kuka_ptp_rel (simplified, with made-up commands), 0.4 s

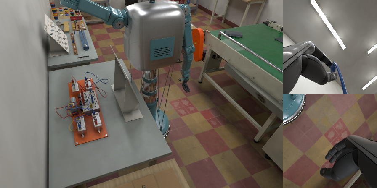R joints -14 14 0 33 0 -23 0, -22 -415 569, -68 -22 -70, 73 -11 -67, 25, tips 15 27 124, 21 67 125, 4 67 126. L joints 23 122 -29 119 108 70 -5, 429 408 1552, 95 -21 25, 28 12 -95, 2, tips 12 -34 124, 16 -57 126, 7 -45 64. Torso joints 436. Base. Camera -1169 557 1795, 69 -28 -67, -37 -93 2

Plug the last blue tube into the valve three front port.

R: GRIP(25.3)
L: GRIP(0.0)
